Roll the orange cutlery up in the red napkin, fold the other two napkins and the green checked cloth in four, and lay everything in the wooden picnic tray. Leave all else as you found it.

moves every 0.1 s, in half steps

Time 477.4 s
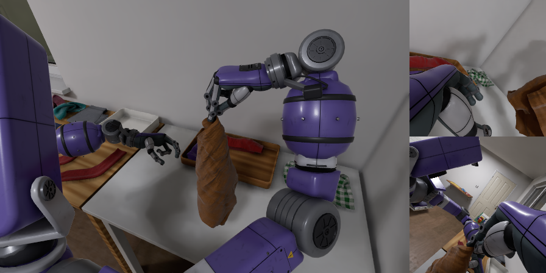C536 R500557349454588507413453515000t513549624i525549625m503546625r490544555e537584302 L463618383558535427421500438041t515481625i524425625m506425625r490460566e349601370

L524474501506520504500t500496500i500504500m500505500
L529470501506524504500t500500499i500499500m500501500
L532468499506526504500t500494499i500503500m500503499r500500499
L533466501509526505500t500499500i500501500m500501500r500499500
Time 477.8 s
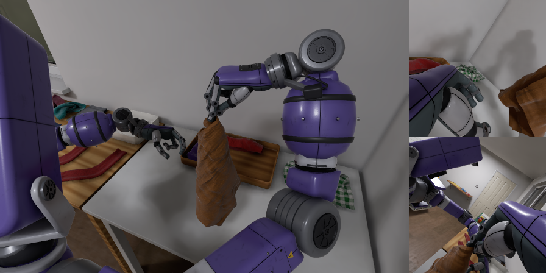C536 R500557349454588507413453515000t513549624i525549625m503546625r490544555e537584302 L469612382543540419412500453035t515478624i524427625m506429625r490460566e361599375

L534466499510528504500t500496500i500502500m500502500
L533468497508528503500t501488498i499506499m500507499r500500498
L534470492508528503500t500499500i500501500m500501500r500501500
L534472488508528503500t500504501m500498501
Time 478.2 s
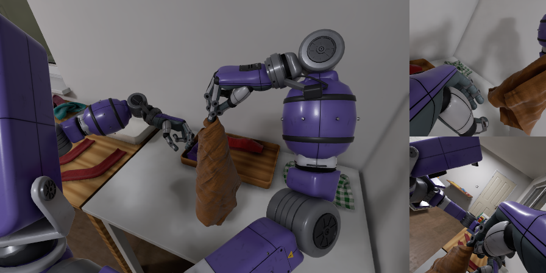C536 R500557349454588507413453515000t513549624i525549625m503546625r490544555e537584302 L475606381524546415404500472021t516469623i523432625m506434624r490460565e377595379

L536476483507528501500m500496501r500500501
L537478480509528501500
L536480478509528501500
L536480476509528501500
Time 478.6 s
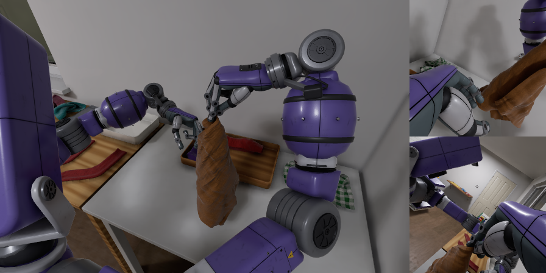C536 R500557349454588507413453515000t513549624i525549625m503546625r490544555e537584302 L482601377506552415400500493031t515476625i523430625m506430625r490460566e394590379

L535482475509528501500
L533484475506526500500
L527490478504522500500
L521496478504516500500
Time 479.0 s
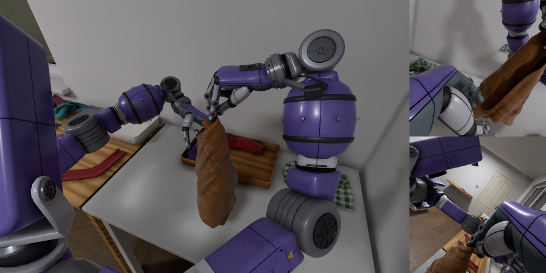C536 R500557349454588507413453515000t513549624i525549625m503546625r490544555e537584302 L488598372490556418401500513031t515476625i523430625m506430625r490460566e411585374

L513502479504512498500
L509506479502508499500
L506508482500506500500
L504510483500504500500
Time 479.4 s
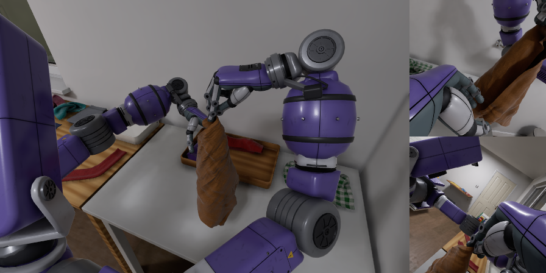C536 R500557349454588507413453515000t513549624i525549625m503546625r490544555e537584302 L490599368484557420402500520031t515476625i523430625m506430625r490460566e415585373

L503510486500504500500
L502508488
L502504490
L500504496
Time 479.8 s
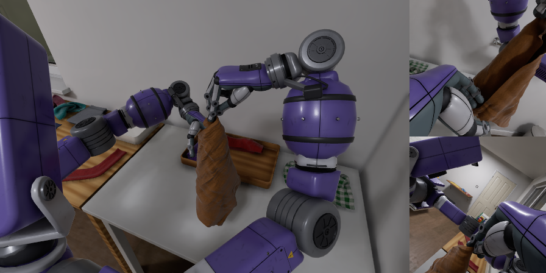C536 R500557349454588507413453515000t513549624i525549625m503546625r490544555e537584302 L491600365482557420402500521031t515476625i523430625m506430625r490460566e414587373

L499502498
L500500500
hold
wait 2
L503500501
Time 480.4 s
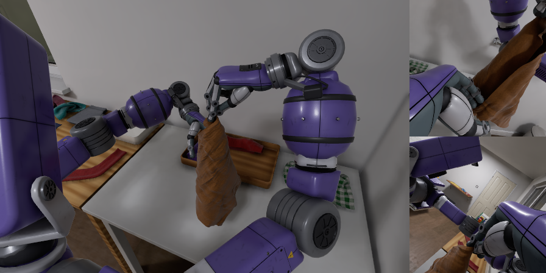C536 R500557349454588507413453515000t513549624i525549625m503546625r490544555e537584302 L491601365483557420402500521031t515476625i523430625m506430625r490460566e414587373

L504500500
L508502499
L511502500
L512502502
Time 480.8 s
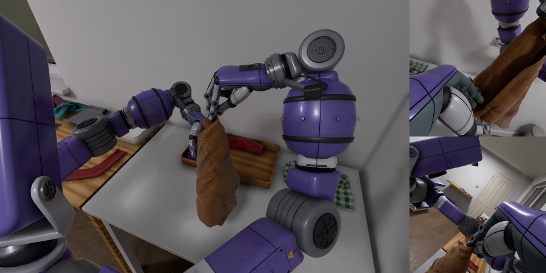C536 R500557349454588507413453515000t513549624i525549625m503546625r490544555e537584302 L492601365483557420402500521031t515476625i523430625m506430625r490460566e416587372

L511502500
L511502500
L508504499
L505504496
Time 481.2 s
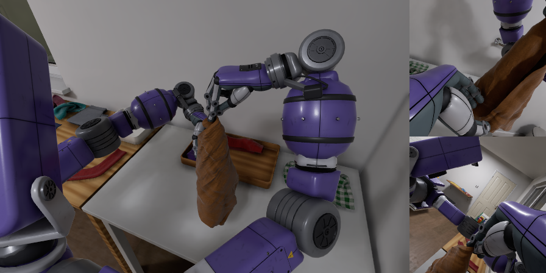C536 R500557349454588507413453515000t513549624i525549625m503546625r490544555e537584302 L494601365483557420402500521031t515476625i523430625m506430625r490460566e419586371

L501506493
L501506491
L499508492
L499508492
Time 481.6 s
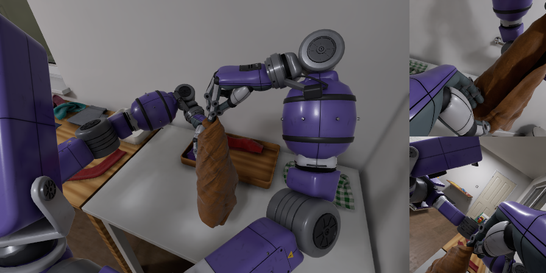C536 R500557349454588507413453515000t513549624i525549625m503546625r490544555e537584302 L495602363483557420402500521031t515476625i523430625m506430625r490460566e418588371

L497508493
L496506491
L499506492
L500504494
